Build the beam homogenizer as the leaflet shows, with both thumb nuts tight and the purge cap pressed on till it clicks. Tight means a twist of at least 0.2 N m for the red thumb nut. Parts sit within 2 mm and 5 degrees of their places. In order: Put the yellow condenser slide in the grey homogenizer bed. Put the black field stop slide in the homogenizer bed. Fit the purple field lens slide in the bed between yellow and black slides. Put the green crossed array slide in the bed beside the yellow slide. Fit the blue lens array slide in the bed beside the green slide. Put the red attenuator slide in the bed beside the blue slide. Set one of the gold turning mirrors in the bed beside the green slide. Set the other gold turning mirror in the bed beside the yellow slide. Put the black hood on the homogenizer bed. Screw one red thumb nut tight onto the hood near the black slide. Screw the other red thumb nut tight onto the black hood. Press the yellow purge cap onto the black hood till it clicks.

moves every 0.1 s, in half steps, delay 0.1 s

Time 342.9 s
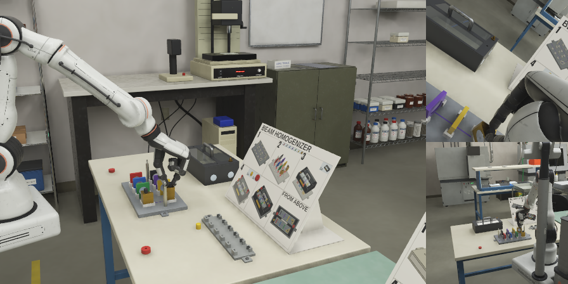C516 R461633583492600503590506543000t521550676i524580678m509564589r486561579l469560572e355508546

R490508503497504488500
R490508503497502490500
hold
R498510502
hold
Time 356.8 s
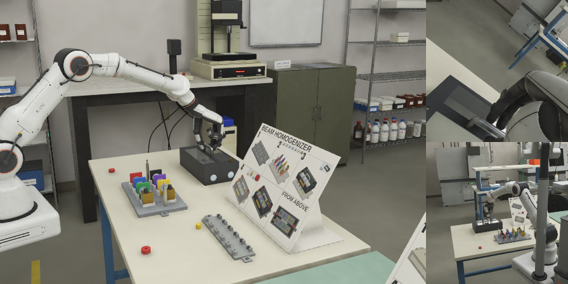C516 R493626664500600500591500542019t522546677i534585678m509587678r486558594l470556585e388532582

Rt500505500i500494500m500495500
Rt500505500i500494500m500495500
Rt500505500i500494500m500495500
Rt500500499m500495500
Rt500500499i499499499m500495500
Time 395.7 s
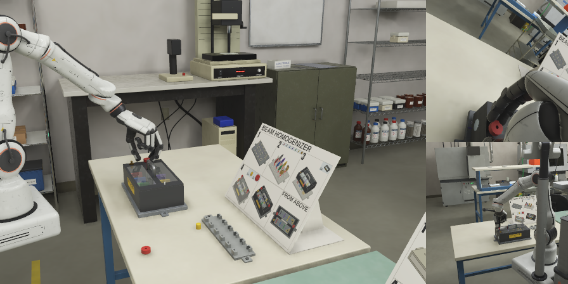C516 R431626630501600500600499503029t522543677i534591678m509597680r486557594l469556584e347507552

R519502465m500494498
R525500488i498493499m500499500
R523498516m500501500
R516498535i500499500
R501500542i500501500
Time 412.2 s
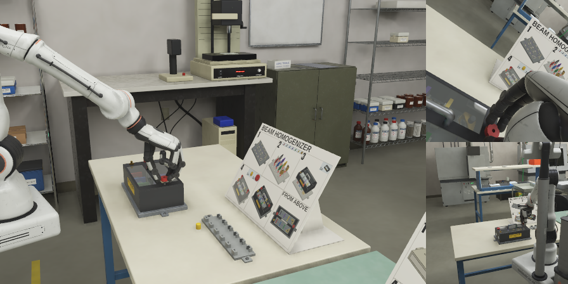C516 R457624573501600501595499530016t522545676i534583678m509583677r485561580l469559572e340506543

R498504500
R498506500
R500506500
R500504500500502500500
R498502500500510500500
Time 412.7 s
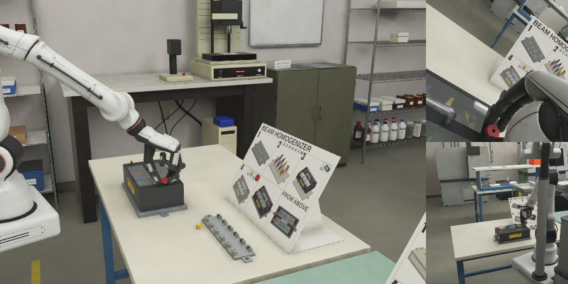C516 R457625573502600501595498530016t522545677i534582678m509583677r485561580l469559572e340506543

R498500500500516500500
R498500500500520500500
R498500502500522500500
R498502502500524500500
R498500500500524500500
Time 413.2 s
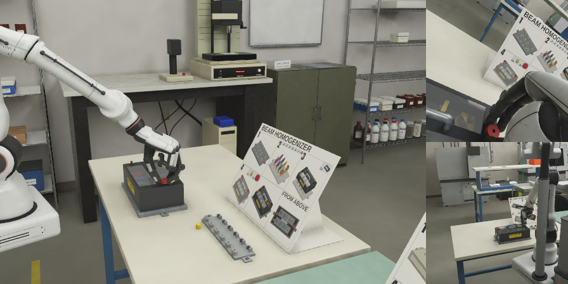C516 R457626573502600501599498516016t521545676i534582678m509583677r485561580l469559572e340506543

R498500502500526500500
R500500502498532500500
R500500502498532500500
R500500502498520500500
hold
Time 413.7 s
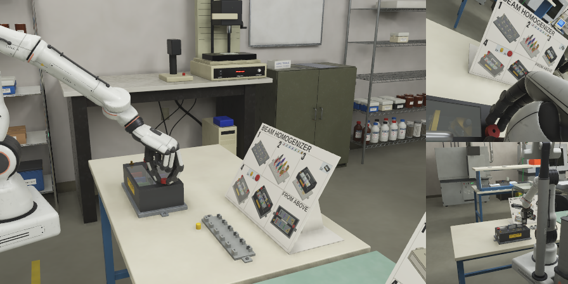C516 R457626573502600500599498489016t521545676i534582678m509583677r485561580l469559572e340506543

hold
R500500500
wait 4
Rt502507499i499496499m500497499
Rt500501500i500499500m500499500
Rt500499500i500501500m500501500
Rt500499500i500502500m500502500
Rt501498500i500503500m500503500r501500500l499500500
Rt501498500i500503500m500503500
Rt501496500i500503500m500504500
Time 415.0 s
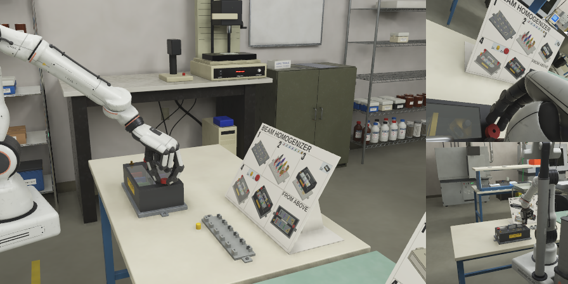C516 R457626573502600499599498486020t520543677i534584678m509585678r485561580l468559572e341506543

Rt500498500
Rt500501500i500504500m500503500r499499502l501500502
Rr499497509l502496505
R492498499l502497509
R478500502502500502500r500499505l501498505
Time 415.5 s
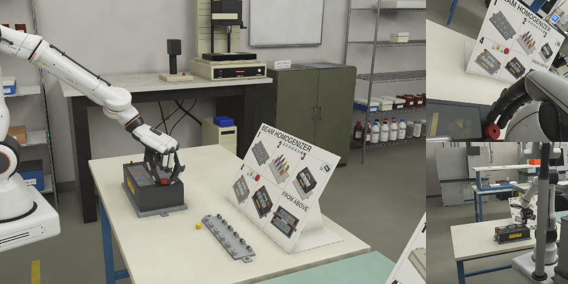C516 R457626573502600499599498486027t521541677i534589678m509590678r486560581l468559573e341506543

R476500494r500500503
R490500475500500502500r500500503l501500502
R504502466i499497499r500499504
R518502473i498494499r500500503
R524500496i498493498r500500502l500500502
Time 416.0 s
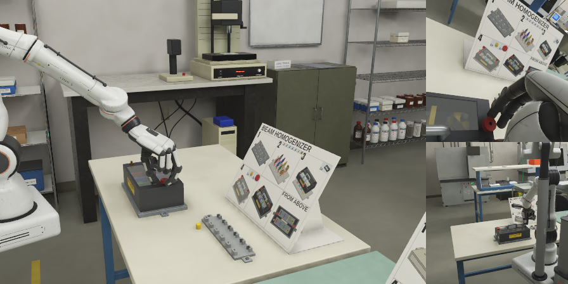C516 R455626570501600500599499486029t521542677i535595679m509591678r486557591l470556582e338506542

R525500522i499497499
R515500537i500501500r500500501l500500502
R505498544l501499501
R493498540t505505499
R480498523t505506499
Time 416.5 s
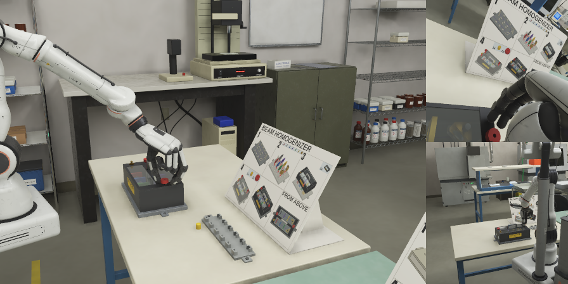C516 R459626574500600500599500486031t517538677i533590678m509591678r486557593l469556584e344507544

R472500500t501502499
R473500478
R481500461t499499500
R491500451m500493498
R505502458m500492498
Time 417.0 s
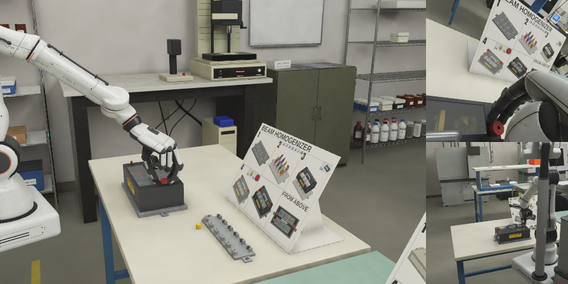C516 R455626574501600500599499487030t522543676i534592678m509597679r486557593l470555584e339506542

R518502473i499494499
R524500496i499494499m500500501
R525498522m500501500
R515500537i499500500
R505498544i500501500m500501500r500500501
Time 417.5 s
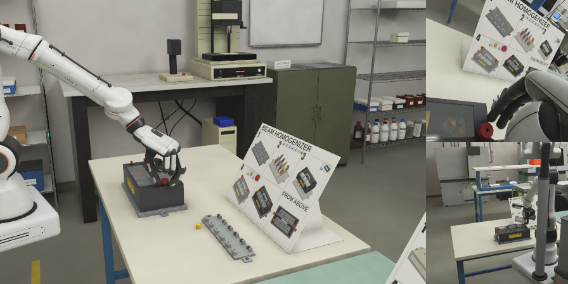C516 R459626571500600500599500486028t519540677i534589678m509590678r486557593l470555584e342506543

R493498540t504505499
R480498523t503506499
R472500498t501502500
R474500476
R481502461t500499500
